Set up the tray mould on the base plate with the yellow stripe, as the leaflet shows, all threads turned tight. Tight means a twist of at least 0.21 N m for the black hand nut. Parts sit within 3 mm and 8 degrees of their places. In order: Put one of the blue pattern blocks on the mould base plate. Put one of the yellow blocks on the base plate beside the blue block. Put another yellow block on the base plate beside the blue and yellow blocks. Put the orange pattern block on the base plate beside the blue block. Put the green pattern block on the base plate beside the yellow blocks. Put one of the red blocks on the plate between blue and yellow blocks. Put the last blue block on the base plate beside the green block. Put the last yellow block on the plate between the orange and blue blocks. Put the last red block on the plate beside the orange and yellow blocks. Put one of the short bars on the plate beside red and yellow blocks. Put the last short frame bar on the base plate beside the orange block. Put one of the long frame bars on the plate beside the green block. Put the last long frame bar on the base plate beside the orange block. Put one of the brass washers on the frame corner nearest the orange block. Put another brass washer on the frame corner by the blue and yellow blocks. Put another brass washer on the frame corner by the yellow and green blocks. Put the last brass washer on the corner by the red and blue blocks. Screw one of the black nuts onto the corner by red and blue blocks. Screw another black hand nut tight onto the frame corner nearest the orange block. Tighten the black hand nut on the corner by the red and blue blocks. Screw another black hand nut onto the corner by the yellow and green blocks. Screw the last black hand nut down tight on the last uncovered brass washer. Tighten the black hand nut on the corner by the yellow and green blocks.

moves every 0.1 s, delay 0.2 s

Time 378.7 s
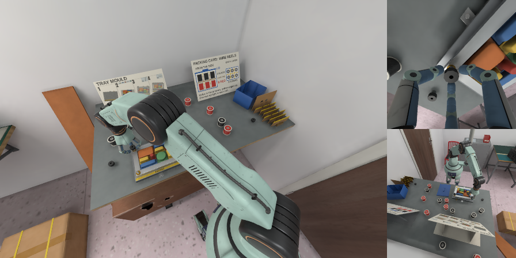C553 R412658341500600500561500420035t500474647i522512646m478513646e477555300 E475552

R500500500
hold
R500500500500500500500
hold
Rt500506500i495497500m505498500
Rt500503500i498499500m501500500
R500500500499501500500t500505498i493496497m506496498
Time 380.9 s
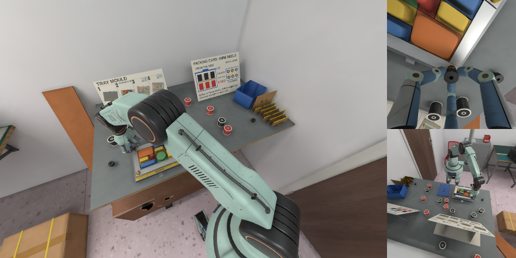C553 R412658341500600500403500474024t500480646i517511645m483509645e477555300 E475552

R500500499499556500500
R501499498500556499500
R500500498500555499500
R500500498500555500500
R500500498500555500500
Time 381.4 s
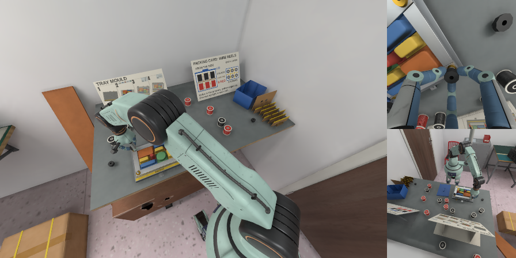C553 R412658341501600500429500571024t500480646i518510646m484510645e477555300 E475552

R500500498500556500500
R499500499500555500500
R499500499500556499500
R499500499500556499500i487491493m512492493
R499500499501555500500
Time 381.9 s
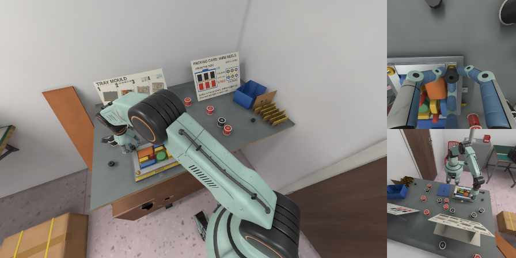C553 R412658341500600499526501596024t500480646i518510646m484510645e477555300 E475552

R499500499501556500500
R499500499500556500500
R499500499500556500500
R499500499501555500500
R499500500501552499500
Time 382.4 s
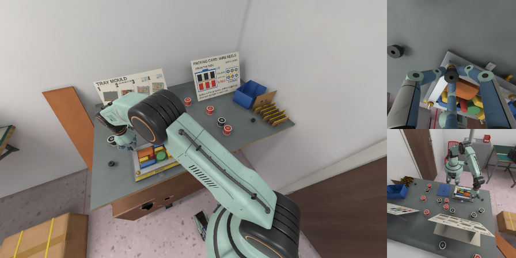C553 R412658341500600499597500526024t500480646i518510646m484510645e477555300 E475552

R499500500500533500500
R500500500500512500500
R500499500
Rt500508497i488493494m508493495
Rt500506498i490494496m506494497
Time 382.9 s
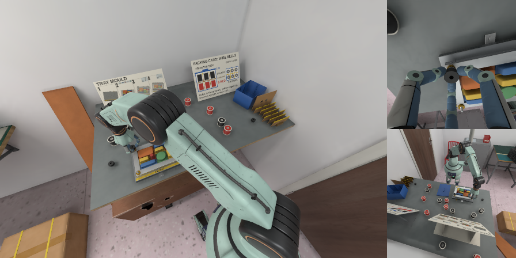C553 R412658341500600500594500466024t500480646i518510646m484510645e477555300 E475552

hold
Rt500503499i495497498m504497498
Rt500501500i500500499m501500500
R499500500500499500500t500498500i502501500m499501500
Rt500498500i502501500m498501500
R500500500499487500500t500498499
R500500500499465500500
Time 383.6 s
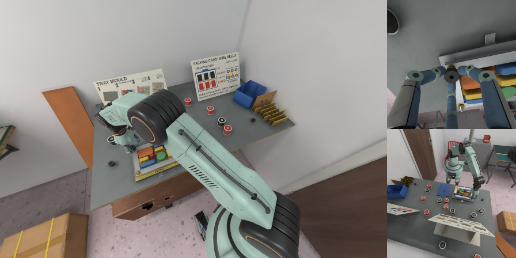C553 R412658341500600500594500467027t500478646i520511646m483511646e477555300 E475552

R500500500500449501500
R500500500500445501500
R500500500500442500500
R500501500500443500500
R500500500499444501500
